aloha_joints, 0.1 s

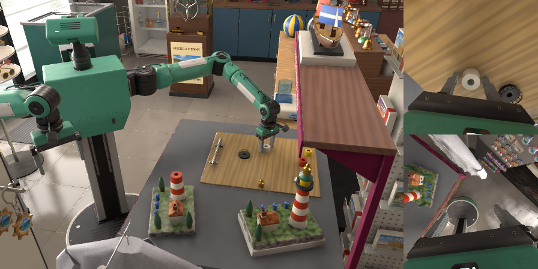R joints 118 35 -97 97 -66 96 -130, 564 -149 342, 0 1 -100, 19 -98 -1, 110. L joints 81 97 -99 88 92 -72 2, 386 730 26, 0 0 -100, 20 -98 0, 59. Torso joints 608. Base. Camera 1501 -85 954, -78 33 -53, 41 91 -2
[1.421, 1.701, -1.735, 1.538, 1.603, -1.251, 0.033, 0.54, 2.056, 0.620, -1.696, 1.696, -1.160, 1.672, -2.263, 1.00, 0.608, 0.000, 0.000, 0.000]

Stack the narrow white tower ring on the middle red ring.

[1.420, 1.701, -1.735, 1.540, 1.603, -1.250, 0.035, 0.33, 2.056, 0.619, -1.696, 1.696, -1.160, 1.672, -2.263, 1.00, 0.608, 0.000, 0.000, 0.000]
